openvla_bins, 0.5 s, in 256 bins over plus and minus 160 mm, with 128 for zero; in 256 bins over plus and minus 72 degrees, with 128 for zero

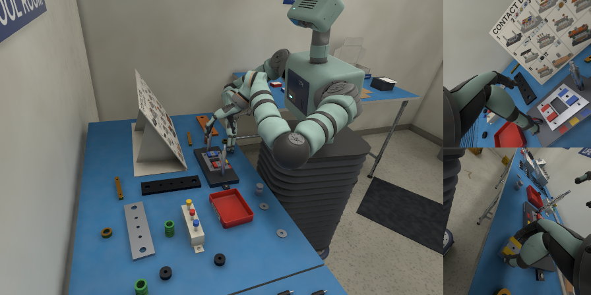R 39 -3 1128, -8 84 53, -8 53 -85, 34, tips 13 15 104, 17 62 105, 3 62 105. L -4 -51 915, -9 83 54, 94 -11 33, 81, tips 13 10 103, 18 -86 105, 4 -89 105. Base. Camera 619, 7 -84 -53

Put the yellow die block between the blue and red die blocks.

121 103 90 126 147 140 62 128 128 128 128 128 128 128 128 128 79 145 94 128 123 124 158 128 109 129 128 142 129 128 143 128 128 128 128
